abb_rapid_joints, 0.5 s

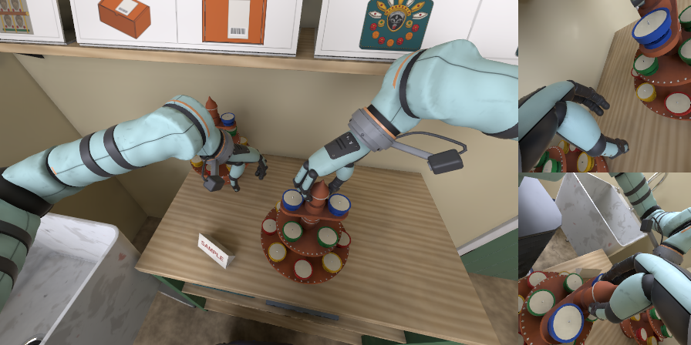R joints 96 70 -63 119 143 -75 -11, 404 -83 1007, 0 0 -100, -18 98 0, 20, tips 11 23 104, 18 56 105, 4 55 105. L joints 77 52 -48 120 94 -88 56, 480 48 943, 0 0 -100, -64 77 0, 49, tips 13 -8 104, 18 -70 105, 4 -70 105. Torso joints 175. Base. Camera 194 5 1288, 67 5 -74, 6 -100 -1
T_ROB_R: MoveAbsJ [96.0,69.5,-62.7,118.8,143.1,-74.9,-10.8], vmax, fine, tool0;
T_ROB_R: g_MoveTo 20.0;
T_ROB_R: Set_thumb [11.2,23.0,104.2];
T_ROB_R: Set_index [17.7,56.3,105.1];
T_ROB_R: Set_middle [3.9,54.8,104.9];
T_ROB_L: MoveAbsJ [76.6,52.3,-47.9,119.7,94.4,-88.0,55.7], vmax, fine, tool0;
T_ROB_L: g_MoveTo 48.9;
T_ROB_L: Set_thumb [13.0,-8.4,104.5];
T_ROB_L: Set_index [18.3,-70.0,105.3];
T_ROB_L: Set_middle [3.7,-69.9,105.4];
Set_torso [174.5];
Set_base [0.0,0.0,0.0];

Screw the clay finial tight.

T_ROB_R: MoveAbsJ [112.0,75.0,-76.2,138.2,101.7,-70.1,73.8], vmax, fine, tool0;
T_ROB_R: g_MoveTo 4.8;
T_ROB_R: Set_thumb [14.2,35.0,101.2];
T_ROB_R: Set_index [17.0,50.2,104.0];
T_ROB_R: Set_middle [4.1,52.4,104.1];
T_ROB_L: MoveAbsJ [76.5,52.3,-47.9,119.6,94.4,-87.9,55.7], vmax, fine, tool0;
T_ROB_L: g_MoveTo 49.3;
T_ROB_L: Set_thumb [13.2,-8.8,104.5];
T_ROB_L: Set_index [18.2,-70.2,105.3];
T_ROB_L: Set_middle [3.7,-70.1,105.4];
Set_base [0.1,0.1,0.0];
